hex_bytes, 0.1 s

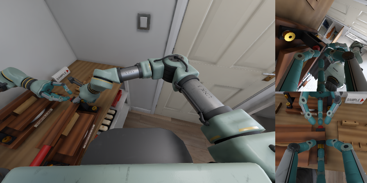R -299 412 289, -70 70 11, 48 36 80, 25, tips 0 -24 147, 21 12 147, -12 7 144. L -386 406 299, 87 47 -13, 36 -44 82, 24, tips 0 24 147, 11 -6 144, -21 -12 147. Base. Camera 556, 0 77 64, 100 0 0

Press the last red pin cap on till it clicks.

800800800800800800E088008008008008008007ED80B80B8027FE7FD800800800D2580080080085F7C581E800800800800800800
